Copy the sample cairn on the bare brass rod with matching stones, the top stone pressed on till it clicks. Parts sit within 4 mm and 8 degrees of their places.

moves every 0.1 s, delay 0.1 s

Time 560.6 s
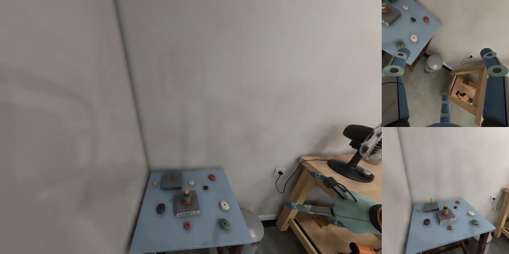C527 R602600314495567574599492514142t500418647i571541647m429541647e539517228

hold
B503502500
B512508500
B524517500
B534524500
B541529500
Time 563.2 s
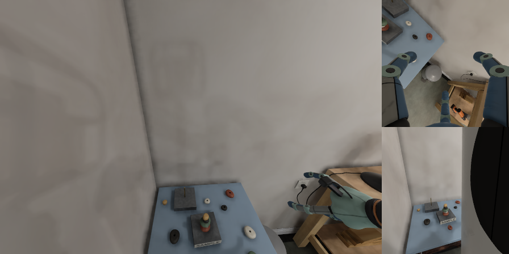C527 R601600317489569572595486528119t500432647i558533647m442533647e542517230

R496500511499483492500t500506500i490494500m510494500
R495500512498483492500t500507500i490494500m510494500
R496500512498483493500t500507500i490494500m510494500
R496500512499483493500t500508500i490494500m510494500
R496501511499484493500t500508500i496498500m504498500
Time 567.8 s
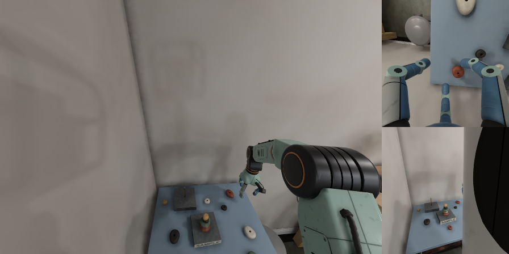C527 R577659367500600500406500533068t500458647i536521647m464521647e563549295

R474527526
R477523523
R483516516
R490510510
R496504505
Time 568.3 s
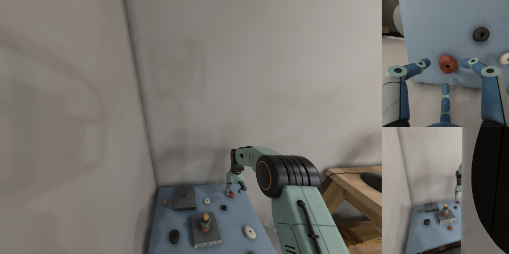C527 R564672379500600500405500533068t500458647i536521647m464521647e558563305

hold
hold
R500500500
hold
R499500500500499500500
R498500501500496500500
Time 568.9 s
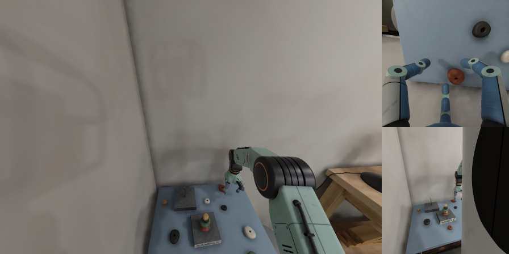C527 R563673381500600501405500533068t500458647i536521647m464521647e558565306

R497499503500492500500
R496499505500489500500
R494499506501486500500
R493500505501484500500
R493500506500483500500
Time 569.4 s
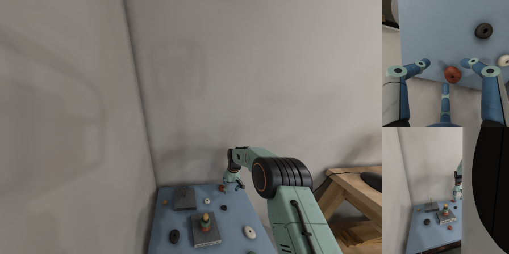C527 R561672383500600501401500517068t500458647i536521647m464521647e557566307

R493500506500483500500
R493500506501483500500
R493499506501483500500
R493499506500483500500
R493500507500483500500
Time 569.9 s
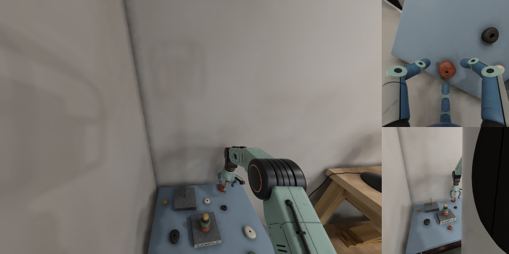C527 R557672386499600502401500484068t500458647i536521647m464521647e555568308

R494501506501485500500
R495500505501487500500
R496499503500491500500
R497500502500494500500
hold
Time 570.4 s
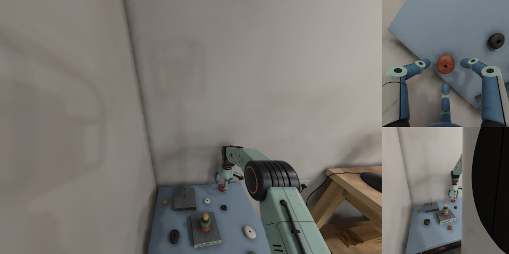C527 R554672389499600502409500460068t500458647i536521647m464521647e554571309

hold
hold
R500505500t500503499i497498499m503498499
R501511500t500507499i491494498m509494498
R501517500t500503499i496497499m504497499
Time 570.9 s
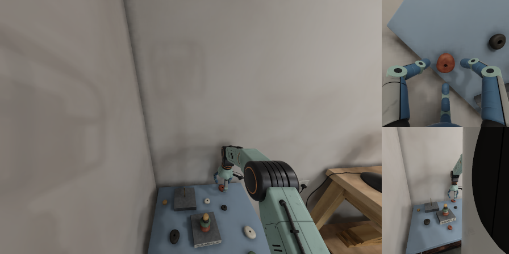C527 R554673389499600502410500457067t500458647i536521647m464521647e553572310

R500519501t500499500i501501500m499501500
R500516501t500497501
R500511500
R500505500
hold
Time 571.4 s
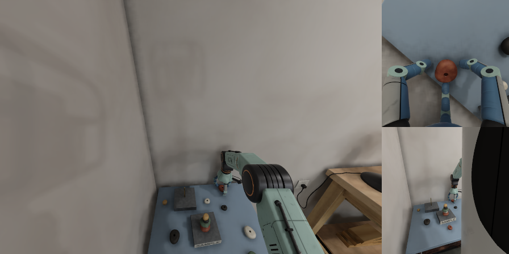C527 R554681389499600502410500457063t500460647i534520646m466520646e554577311

R500501500i501500501
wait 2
R500502500i502500501
R500503500
hold
R500504500
R500504500501499499500
Ri503501501
hold
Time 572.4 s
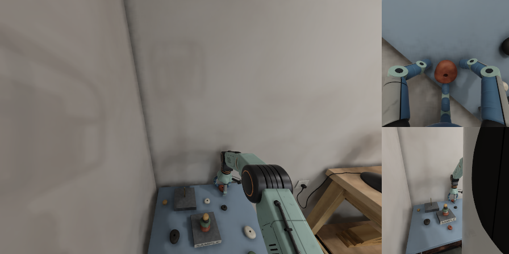C527 R554682389499600502410500457063t500460647i533520646m466520646e553577312

hold
Rt500505500i497498501m503497501
hold
R501503500t500505500i496498501m504497501
Rt500505500i496497500m505497500
Rt500505500i496497500m505497500
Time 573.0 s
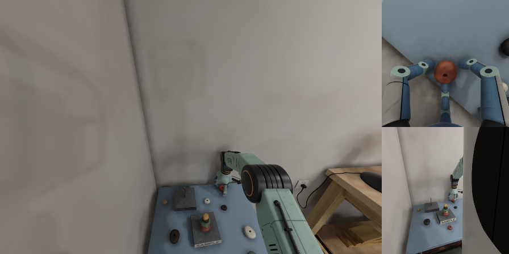C527 R554681389500600502410501457057t500464647i532519647m469518647e553577312

Rt500505500i500499500m501500499
Rt500505500
Rt500505500
Rt500502499i497497500m504498499
Rt500505498i492494499m510494498
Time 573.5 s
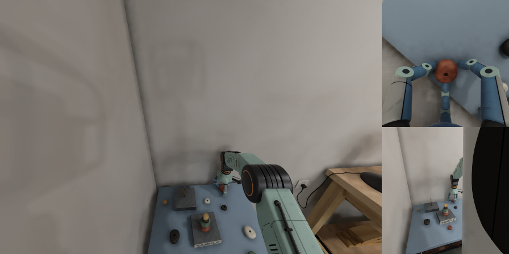C527 R554682389500600502410501457051t500471647i532520646m471517646e553577312

Rt500509496i486491496m515491495
Ri486491496
Rt500510497i486491496m512493496
hold
R500501501
R500498501
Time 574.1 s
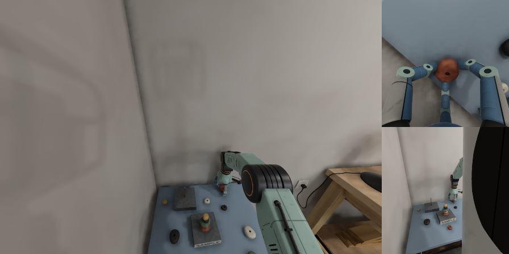C527 R554682389500600502410501457044t500474646i530518646m475514646e553577312

R500494500
R499488500500501500500
R490482497500504500500
R476478493500509500500
R464476489500513500500
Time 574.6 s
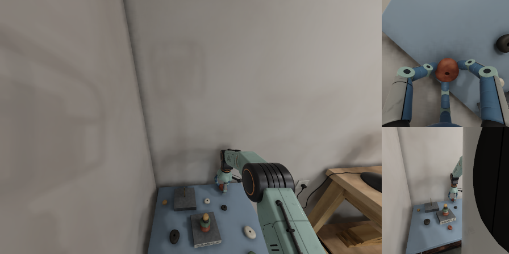C527 R552677389500600502409501459044t500474646i530518646m475514646e552573310

R455476486500516500500
R453477485499518500500
R453478486499518501500
R452478486500518501500
R451477485500518500500
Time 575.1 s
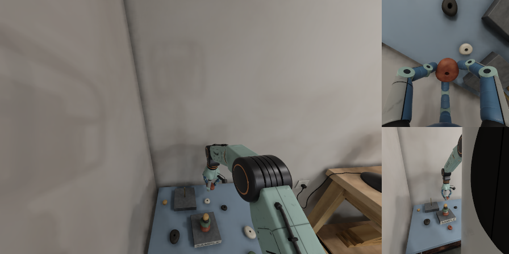C527 R529665382500600502401501488044t500474646i530517646m475514646e542562304

R453478485499517500500i487491496
R452477485499518501500
R454478486499518501500
R457480487499516500500
R467488490500512500500
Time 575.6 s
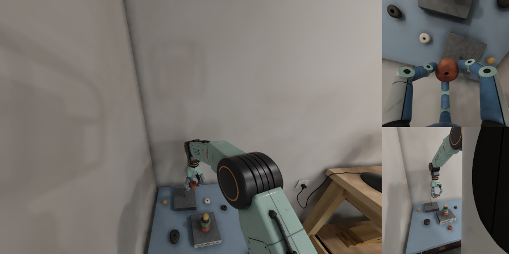C527 R503652374501600502402500522044t500474646i530517646m475514646e530556297

R481500494500507500500
R493505498
R498504500500501501500
hold
Ri487490496m511493496
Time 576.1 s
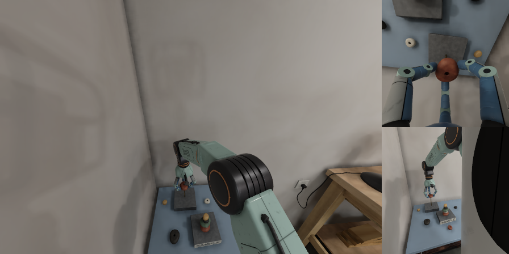C527 R493651371501600501406500533044t500473646i530517646m475514646e526557296

hold
R500501501
R500504503
R500507504
R500508503499499500500
R500507502
